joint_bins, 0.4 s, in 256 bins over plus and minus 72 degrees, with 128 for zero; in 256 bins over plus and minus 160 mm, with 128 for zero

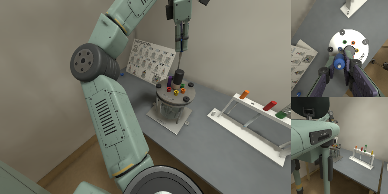R joints -56 114 54 77 65 114 35, 710 67 1194, 15 -20 -97, -95 -31 -8, 17. Torso joints 618. Base. Head 22 45. Camera 232 30 1351, 66 26 -70, 37 -93 0

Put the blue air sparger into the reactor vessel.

130 128 130 126 128 129 129 0 128 128 128 128 128 128
